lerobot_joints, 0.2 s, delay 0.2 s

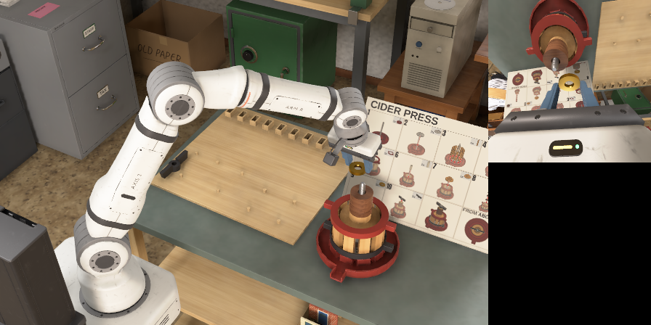R joints 44 25 89 17 51 -50, 538 -389 257, 34 -2 -94, 5 100 0, 41. Torso joints 447. Base. Camera -603 -826 1303, 63 42 -65, 52 -85 -5
{"j1.pos": 43.8, "j2.pos": 24.9, "j3.pos": 89.3, "j4.pos": 16.7, "j5.pos": 51.4, "j6.pos": -49.7, "grip.pos": 37, "t1.pos": 447.2, "forward.pos": 0.0, "left.pos": 0.0, "turn_left.pos": 0.0}

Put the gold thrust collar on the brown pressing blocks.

{"j1.pos": 47.4, "j2.pos": 25.1, "j3.pos": 89.1, "j4.pos": 17.8, "j5.pos": 52.5, "j6.pos": -54.4, "grip.pos": 29, "t1.pos": 447.3, "forward.pos": 0.0, "left.pos": -0.1, "turn_left.pos": 0.0}
